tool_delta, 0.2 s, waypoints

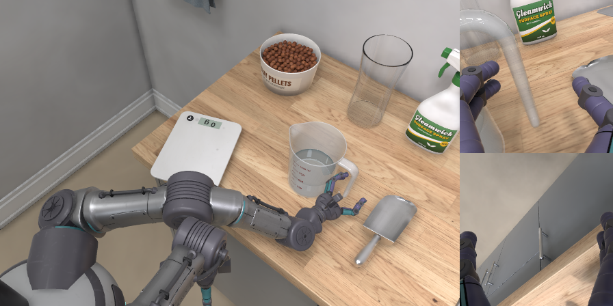R -52 716 241, 0 100 0, -7 0 100, 83, tips 0 -50 96, 8 49 97, -8 49 97. L 244 751 453, 78 9 62, 57 31 -76, 52, tips 0 32 96, 8 -31 97, -8 -31 97. Camera 838, -1 81 59, 100 2 0

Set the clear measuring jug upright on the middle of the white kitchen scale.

R500500500 L502501518495502500490t500494500i500505500m500505500
